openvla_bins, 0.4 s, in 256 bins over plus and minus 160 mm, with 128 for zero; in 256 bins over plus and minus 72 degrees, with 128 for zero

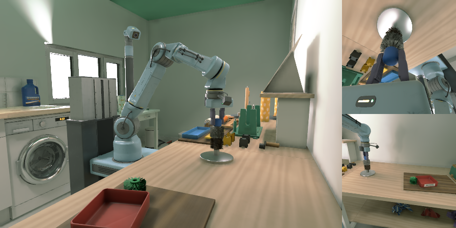R 163 29 787, 0 99 12, -89 6 -46, 31. Camera 1091, 0 -99 -12

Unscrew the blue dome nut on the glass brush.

133 129 123 128 67 120 5
